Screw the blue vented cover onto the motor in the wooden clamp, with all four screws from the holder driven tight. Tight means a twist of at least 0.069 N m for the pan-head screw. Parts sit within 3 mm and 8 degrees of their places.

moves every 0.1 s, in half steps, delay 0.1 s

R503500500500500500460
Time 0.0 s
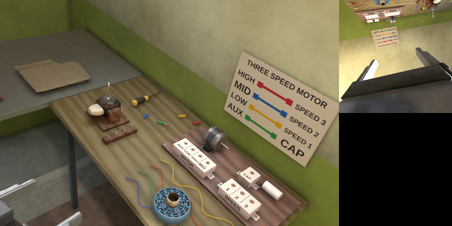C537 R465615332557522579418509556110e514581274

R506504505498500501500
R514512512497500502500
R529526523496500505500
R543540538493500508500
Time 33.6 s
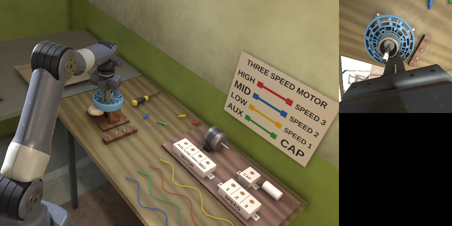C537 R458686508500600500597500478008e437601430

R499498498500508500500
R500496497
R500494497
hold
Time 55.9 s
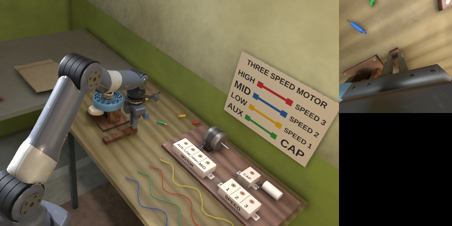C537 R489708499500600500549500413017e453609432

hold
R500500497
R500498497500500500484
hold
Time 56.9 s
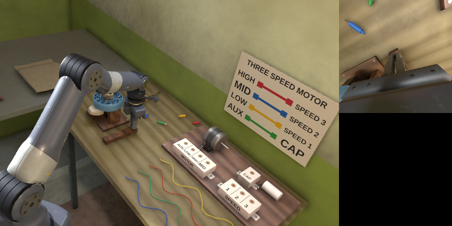C537 R489709499500600500549500413008e454609433

R494450502502504499500
R490434507502512499500
R482426513500522500500
R474430519498530501500
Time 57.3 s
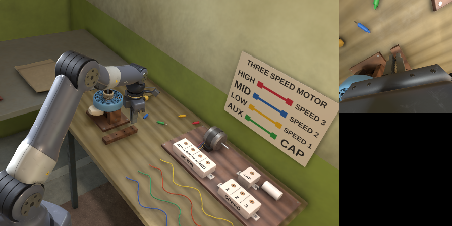C537 R488699500501600501545500411008e451606430

R469432522500532500500
R469438525501532502500
R464446529501534502500
R458458533500534500500
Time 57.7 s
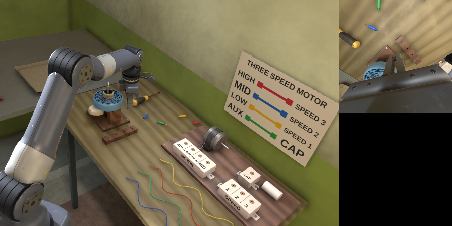C537 R482684505500600500524500403008e447604430

R454474536500530500500
R455486537501528502500
R465496530501522502500
R474500522501516502500
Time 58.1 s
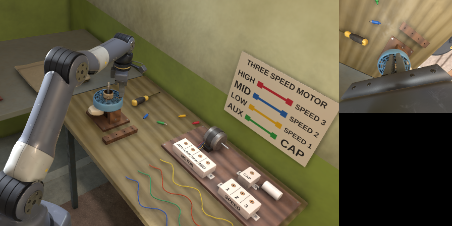C537 R472678513500600500500500400008e444606434

R484508512500510500500
R489512505502506499500
R496514501
R500508500
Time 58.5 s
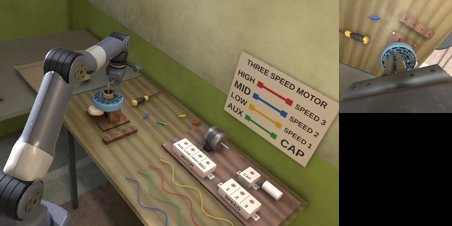C537 R468680516501600500491500400008e442608436

R502504499
hold
hold
hold
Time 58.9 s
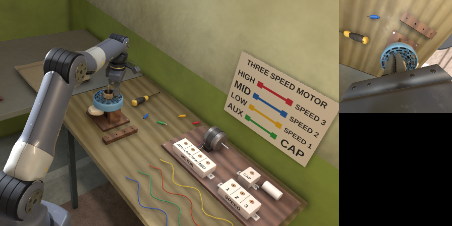C537 R468681517501600500491500400008e442608437

hold
R500500497
R499504496
R501508494
R500510497
R502510499
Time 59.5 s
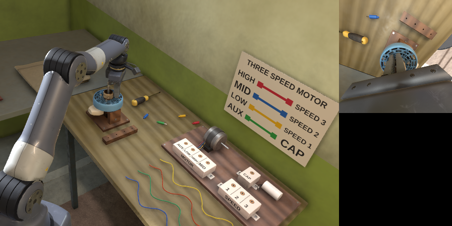C537 R468682516501600500491500400008e442608436

R500508500
R500506500
R499506498
R500506497
